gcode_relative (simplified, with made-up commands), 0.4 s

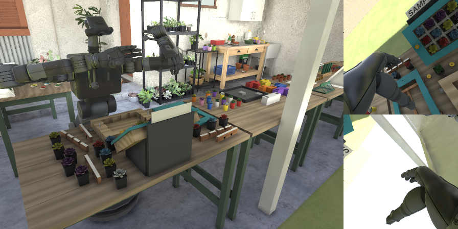R 600 -52 459, 96 20 18, -22 97 9, 96, tips 15 -12 123, 21 106 124, 4 106 125, -13 107 122, -28 104 102. L 412 273 341, 0 0 -100, -100 0 0, 96, tips 15 12 123, 21 -106 124, 4 -106 125, -13 -107 122, -28 -104 102. Base. Camera 1403 -457 627, -72 56 -41, 60 80 3

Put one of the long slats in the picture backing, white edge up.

T1 G91 G1 X42.8 Y-136.1 Z-116.4 A21.7 B41.2 C-18.1 S96.0
